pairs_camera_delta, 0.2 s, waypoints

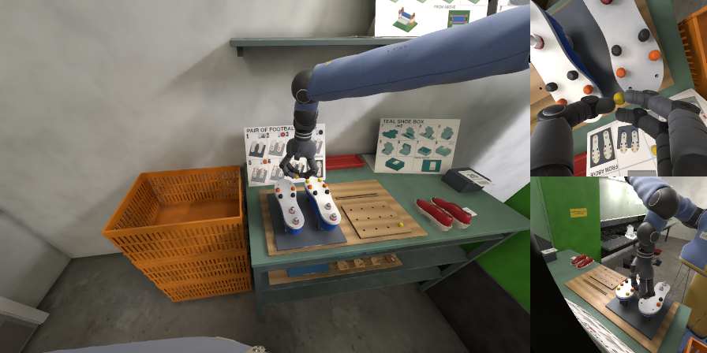R 135 -2 744, 1 78 63, -92 -25 32, 5, tips 0 -16 158, 15 16 161, -15 6 158. Base. Camera 638, 0 -77 -64

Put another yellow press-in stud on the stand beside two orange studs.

position x=-18 y=+2 z=+13 rotation rx=+0.3 ry=-0.1 rz=+0.1 grip=-5 thumb thumb_x=+0 thumb_y=+5 thumb_z=-2 index index_x=+0 index_y=-7 index_z=-3 middle middle_x=+0 middle_y=-1 middle_z=+0 | base forward=+0 left=+0 turn_left=+0.0
